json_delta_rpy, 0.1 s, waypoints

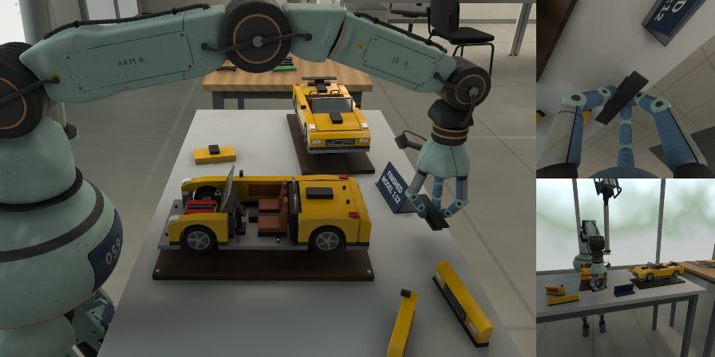R 688 79 69, 1 0 -100, 97 23 1, 12, tips 0 -22 146, 2 6 145, -11 7 143. Base. Camera 384 -654 550, -2 87 -49, 100 2 0

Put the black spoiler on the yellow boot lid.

{"arm": {"position": {"x": -45.8, "y": -9.9, "z": 90.8}, "rotation": {"roll": 0.0, "pitch": 0.3, "yaw": -5.6}, "grip": 0.00, "thumb": {"thumb_x": 0.0, "thumb_y": 8.6, "thumb_z": -3.1}, "index": {"index_x": -5.8, "index_y": -8.2, "index_z": -5.2}, "middle": {"middle_x": 3.3, "middle_y": -2.0, "middle_z": -1.8}}, "base": {"forward": -0.1, "left": 0.1, "turn_left": 0.0}}
